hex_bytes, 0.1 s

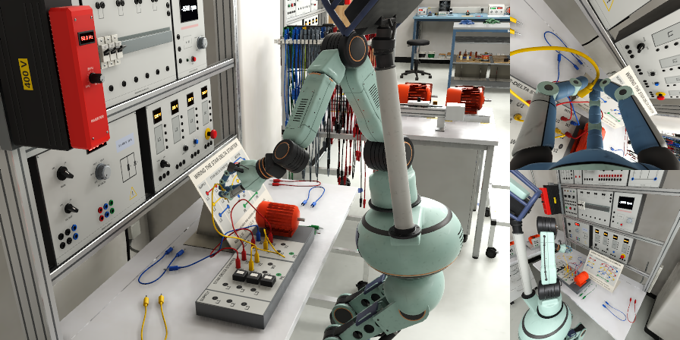R -108 593 1400, -75 52 41, 23 -37 90, 5, tips 0 -21 146, 5 -1 147, -5 2 148. Base. Camera 881, -1 36 93, 100 3 0

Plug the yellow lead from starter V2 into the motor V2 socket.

7A48617946A781292EE03800800800800800800800800800800800800
